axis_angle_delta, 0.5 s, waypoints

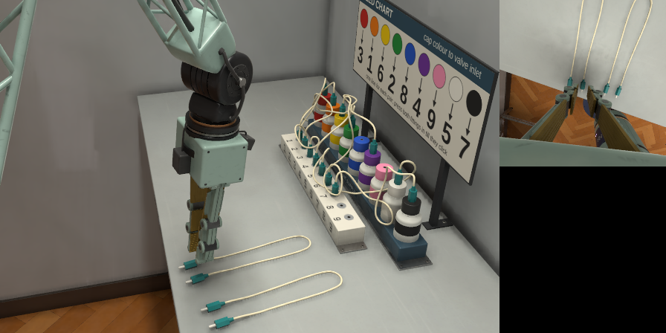R 398 -378 936, -3 13 -99, -97 -23 0, 26. Base. Camera -421 -276 1630, 82 -20 -54, -24 -97 -1

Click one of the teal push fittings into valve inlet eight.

position: 0.0 0.0 -6.1
base: 0.0 0.0 0.0
